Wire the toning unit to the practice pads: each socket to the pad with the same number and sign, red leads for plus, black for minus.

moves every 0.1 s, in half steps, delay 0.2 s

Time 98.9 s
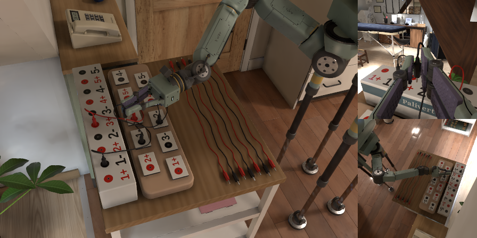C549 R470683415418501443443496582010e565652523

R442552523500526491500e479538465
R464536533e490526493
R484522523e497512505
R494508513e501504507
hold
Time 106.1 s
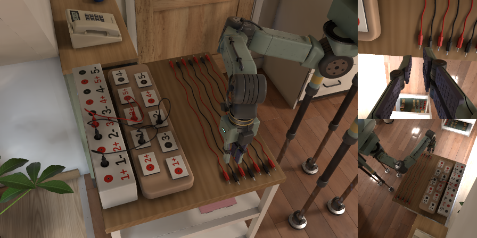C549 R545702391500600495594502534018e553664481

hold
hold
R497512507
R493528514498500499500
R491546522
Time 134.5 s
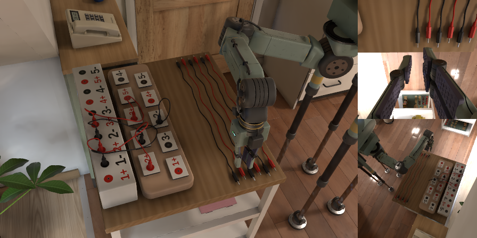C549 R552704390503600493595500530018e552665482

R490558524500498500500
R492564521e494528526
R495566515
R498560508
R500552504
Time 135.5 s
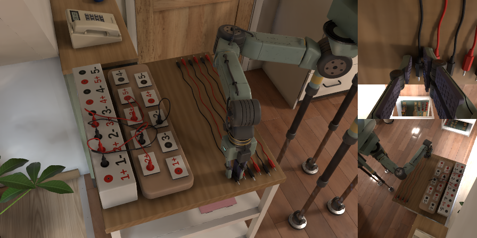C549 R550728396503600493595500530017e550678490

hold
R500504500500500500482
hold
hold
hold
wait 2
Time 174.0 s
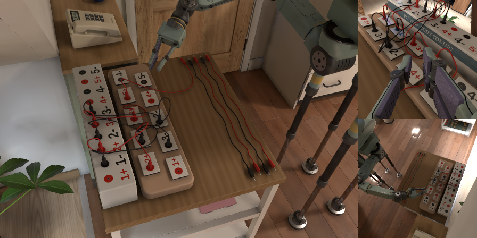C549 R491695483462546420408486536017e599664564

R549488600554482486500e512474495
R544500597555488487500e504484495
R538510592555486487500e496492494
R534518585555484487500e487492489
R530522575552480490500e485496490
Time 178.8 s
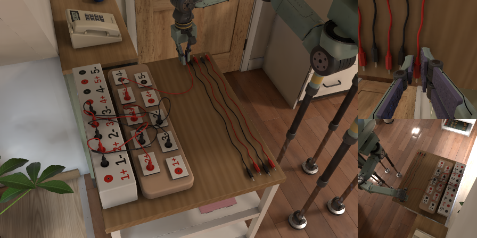C549 R515720522512599497408510461010e593664561

R462438437460526467500
R457448437457528475500e445510444
R455456442457532483500e461512461
R451458445456536490500e473524478
R448464450455538496500e492532498
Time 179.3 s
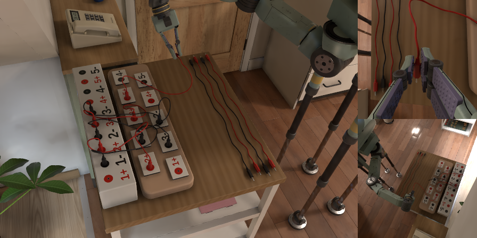C549 R505703506535584458407526474010e573666544

R447468454455538500500
R443470457457540506500
R438470459457542510500
R434472461462542515500
R431472464463546517500
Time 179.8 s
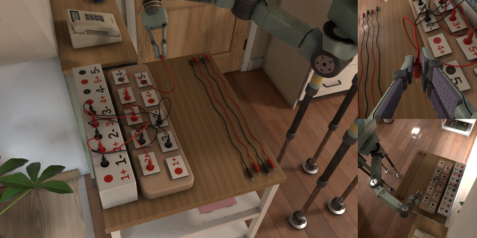C549 R491694494515560421402521497010e570673543

R425472466466548519500
R422474469470548521500
R419476470476550522500e523530527
R415480470480554523500e521526521
R414484471483554521500e510514512
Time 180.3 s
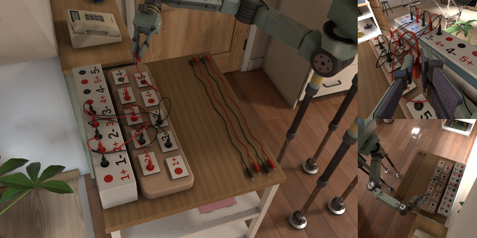C549 R472687484473533409405509531010e576683551

R411490472487556518500
R411492472492558516500
R416504472493560514500
R423514471495558511500
R428526474497558510500
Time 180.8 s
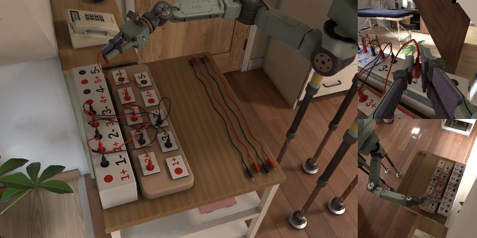C549 R449684477430516431430502571010e577685552

R443536485498552508500e463372406
R460540500499542506500e467426417
R477542502501526503500e476480453
R489534499
R497522501
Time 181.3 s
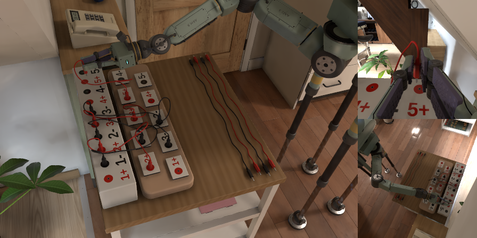C549 R434692473406508466466501594010e568661535

hold
hold
hold
hold
hold
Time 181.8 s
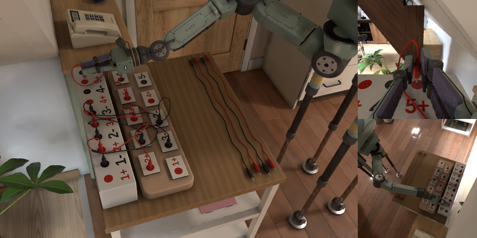C549 R433695473406508468468500595010e566662533

R500502500502500501500
R500504500503500504500
R498508499506500505500
R498510499
R496508498
R496506498
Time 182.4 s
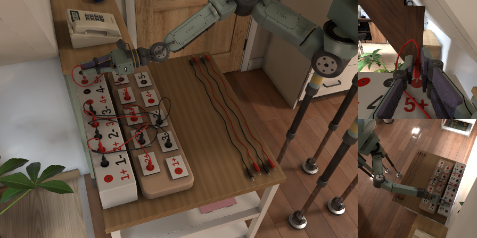C549 R433697472405507468468497595010e566663533

R496504498
R498506499
R500510500
R500512500
R500514500
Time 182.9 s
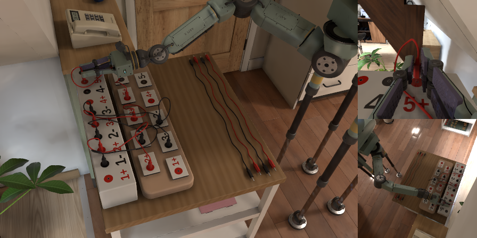C549 R432698472405506469468496595010e565665533

R500518500501500498500
R500520500502500496500
R500522500
R500522500501500494500
R498526499
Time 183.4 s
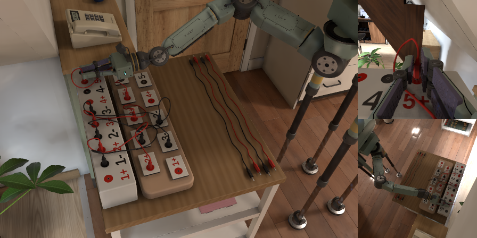C549 R432700472405506469468496595010e565667533

R498530499502500492500
R498536499
R498540499503498490500
R498542499
R498546499503500490500
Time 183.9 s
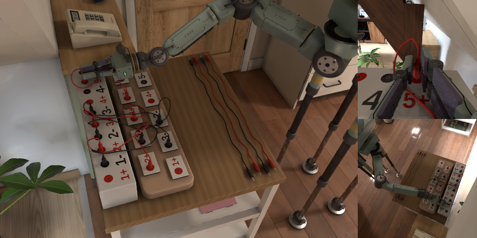C549 R432700472405506469469496595010e564667532

R498548499503500490500
R498548499
R498552499
R498556499
R498554499
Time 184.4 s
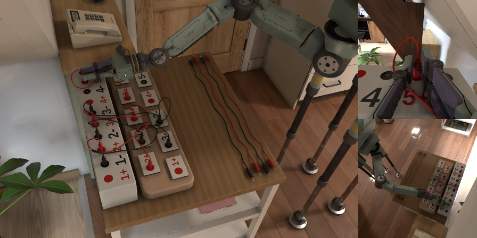C549 R432702472405507469469496595011e564668532

R498552499
R496508500500500500500
hold
hold
hold
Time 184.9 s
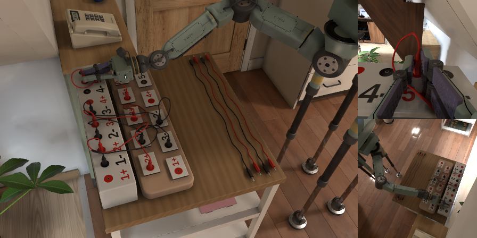C549 R432703472405505469469495595010e564670533

hold
hold
R498502499500500500500
hold
hold
hold
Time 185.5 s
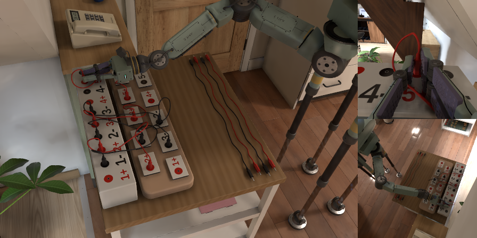C549 R432703472405505469469495595010e564669533

hold
R500500500
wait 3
R498502499500500500510
R498504499501500498507
R496508500
hold
hold
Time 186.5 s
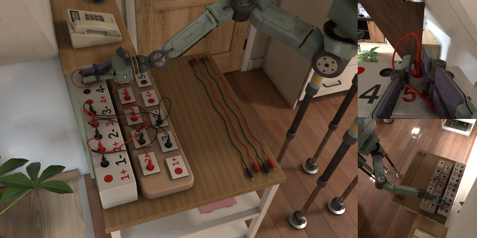C549 R432703472405506469469495595020e564669533

R501508503
R509506504499500497500
R528498511500498496500
R549486519499494488500
R562470528501482476500
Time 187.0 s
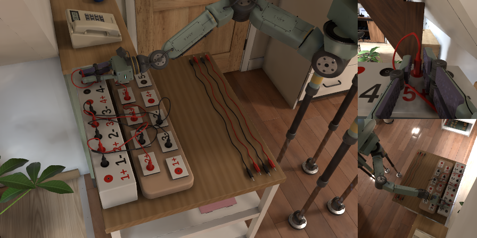C549 R433703472405506469469495595018e564669533

R564458529501470465500
R567458532507464459500
R570460534511462459500
R571460541518460462500
R574466545524458469500
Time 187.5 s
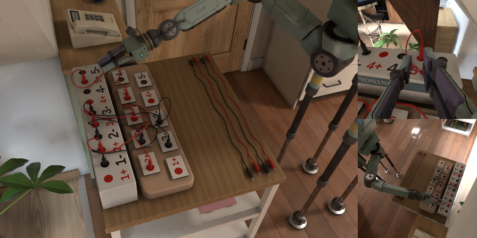C549 R449695479418531451450503586018e577656544

R574470545527458476500e523496518
R576476546532458480500e516506517
R574482549536460486500e512510517
R574488554539460492500e514512518
R576496555541460498500e516518521
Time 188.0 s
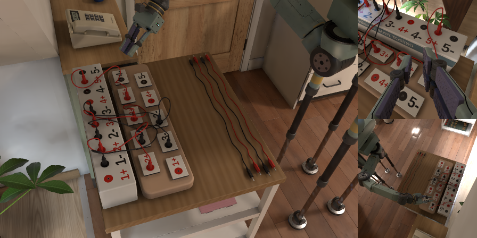C549 R468687491450561439423500564018e586652551

R577502557541462502500e523518527
R579506561541462502500e528518529
R581512562541462502500e536506526
R584520565543462499500e538500523
R586526566542462496500e536502522
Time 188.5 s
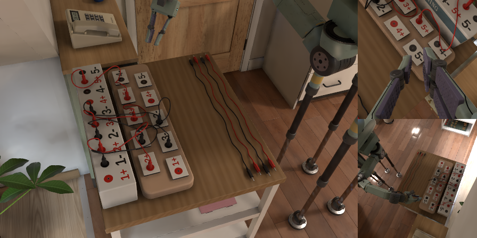C549 R488687505468581451407482531018e592656557

R584530565543464490500e532496516
R580532564545466486500e521502512
R574534558545468484500e510502507
R566536552544470483500
R552538543539472483500
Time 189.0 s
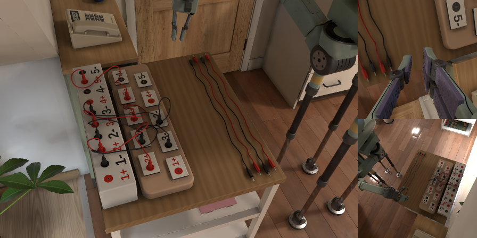C549 R510694522486597478402484493018e602656563

R538534532531476486500
R521528517522484491500
R509520509516490494500
R502508501
hold
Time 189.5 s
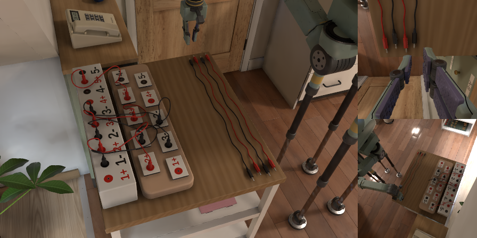C549 R520703530498600505404500471018e604654563

R500500500
hold
R501504498
R503516493
R507530486500502500500
R510546476500504500500
R510558474500506500500
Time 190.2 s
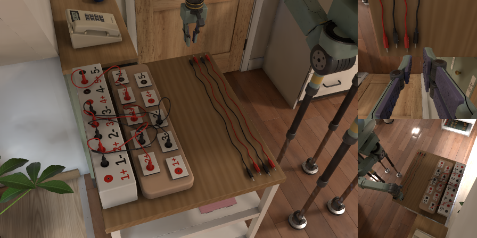C549 R521705530499600507405501470018e603654563

R509568478500506500500
R508568484499506502500
R504560491
R502550496500502500500
R501534498500502500500
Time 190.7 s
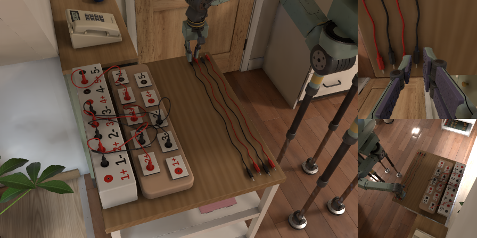C549 R523720524499600507403501474018e603659564

R500522500
hold
hold
R500506500500500500482
hold
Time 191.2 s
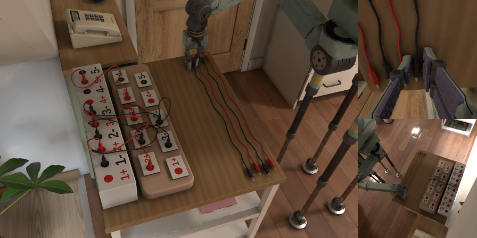C549 R523728524498600507403500475018e602663565

hold
hold
hold
hold
hold
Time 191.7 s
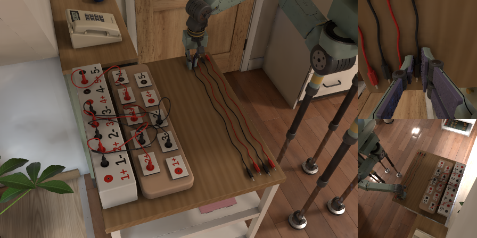C549 R523728523497600507403499476011e602663565

hold
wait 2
R502502501500498496500
R504490497497496492500
R502472492493496483500
R496446480484494470500
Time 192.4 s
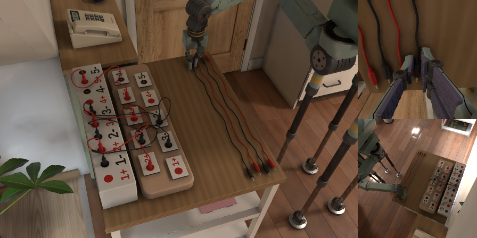C549 R523728523498600506403500475011e602663565

R488430470474494458500
R477424460466500455500
R468426456463508457500
R463438457461518466500e431508446
R460446458459528474500e452500457
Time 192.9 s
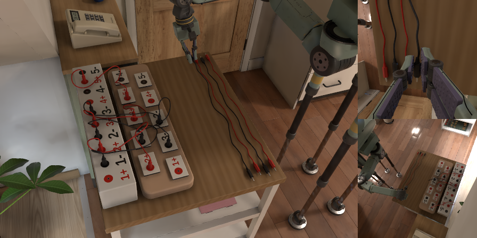C549 R521714518526596489407521470010e589663558

R457454461460536483500
R455462465461540492500
R455472469461542499500
R453474473462544504500
R452478475463548508500
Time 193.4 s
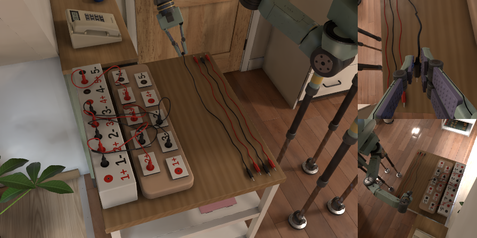C549 R510700507536578449407532483010e577666549

R454482475465548512500
R452484479468548516500
R450486480472548517500e551530545
R447488481472550520500
R446492483476550522500
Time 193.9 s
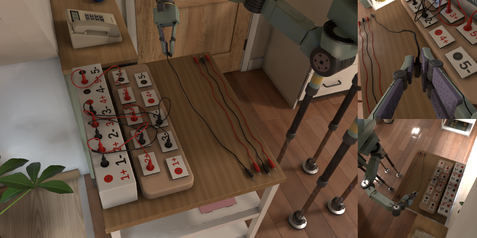C549 R498695500503558419404524513010e585675558

R445494484480550523500
R443498485481550524500
R443502485485552526500
R440508486488554525500
R440512486491554522500
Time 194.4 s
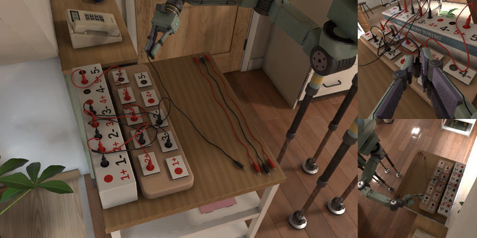C549 R484693496458537417414513550011e597684567

R440520486494554522500
R443532484496554522500
R453540486497552521500e453374446
R465544494498546517500e443396434
R475548501501536512500e448438443
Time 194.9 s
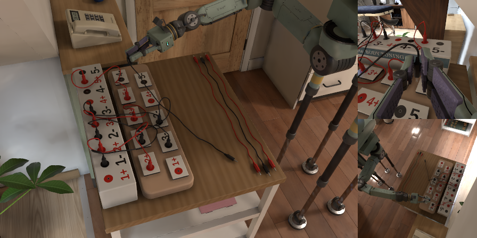C549 R467698492418518446446504584011e597674566

R486542502502520505500
R494532499
R498518499
hold
hold
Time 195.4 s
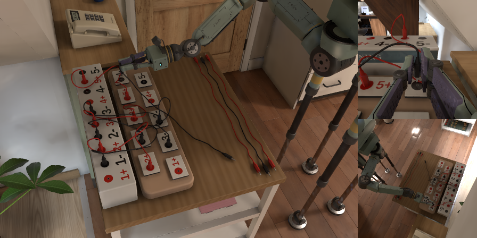C549 R461708492406510468468501595011e587662555

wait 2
R500502500502500501500
R498506499503500504500
R499510497503500504500
R499510497503500504500
R496508498
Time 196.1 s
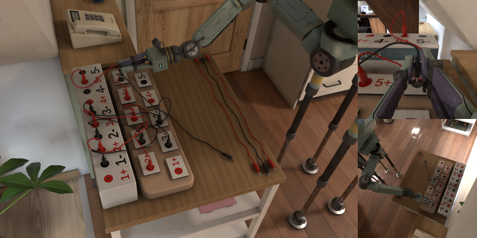C549 R461709491406510468468499595011e586663555

R496506500
R496506498
R498506499
R498508499
R500512500
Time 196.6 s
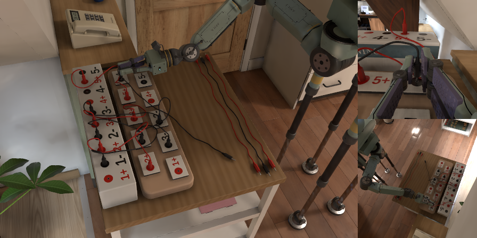C549 R460711491406508468468497595011e585665555

R500514500501500498500
R500514500
R500518500
R500520500500500496500
R500520500501500494500
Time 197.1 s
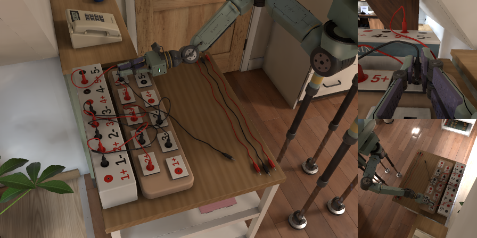C549 R460713491405508469468497595011e584667555

R500526500
R500528500502500492500
R498532499
R498536499503500490500
R498540499
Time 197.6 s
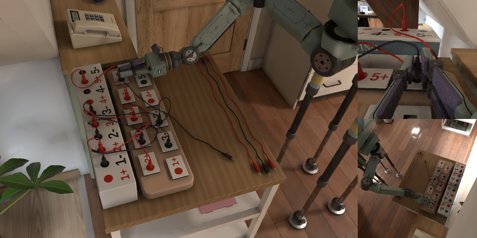C549 R460714491405508469469497595011e584667555

R498544499
R498544499503498490500
R500548500
R496506500500500500500
hold
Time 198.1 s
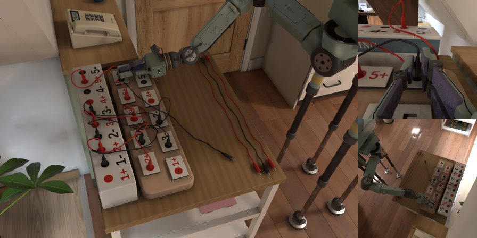C549 R460715491405510469469497595011e583667554

hold
hold
hold
hold
R496500500
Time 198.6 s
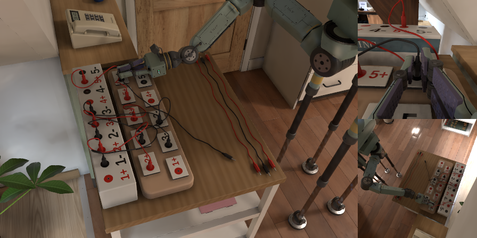C549 R459715491406511469469497595010e583666554

R496498500
R496496498
hold
hold
R496490500
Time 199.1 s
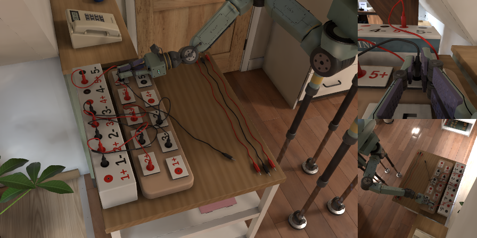C549 R459715491405511469469497595010e584666554

R496486500
R496480500
R496474500
R498468499
R498464499
R501466503
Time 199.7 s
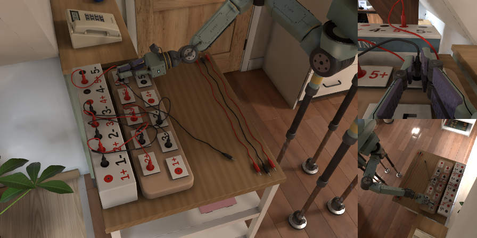C549 R459715491406512469469497595010e584664554

R501470503
R500472504
R500476504
hold
hold
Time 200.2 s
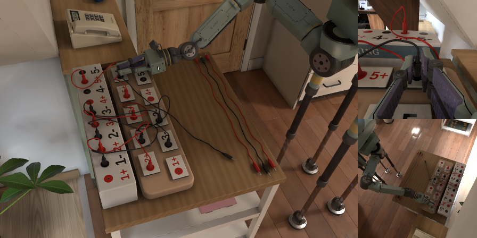C549 R459710490406512469468497595010e584661554

R499490506
R499492506
R499496506
R500496504
R500498504
